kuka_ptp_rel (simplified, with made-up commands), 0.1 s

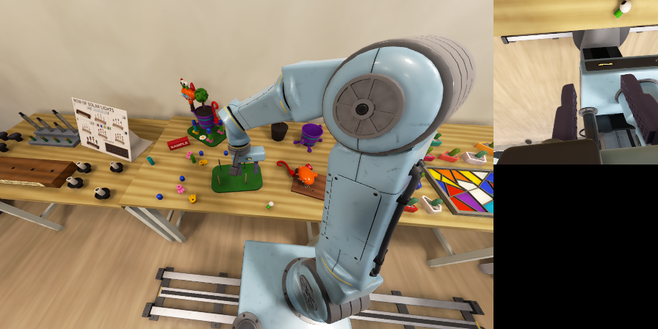R joints -20 16 21 115 -22 72 12, 351 242 239, -18 -7 -98, 18 -98 3, 43. Torso joints 511. Base. Camera 16 192 693, 63 6 -78, 10 -100 0

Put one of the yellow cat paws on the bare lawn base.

PTP_REL {A1 -2.22, A2 3.39, A3 0.45, A4 -2.28, A5 -0.78, A6 0.63, A7 1.37}
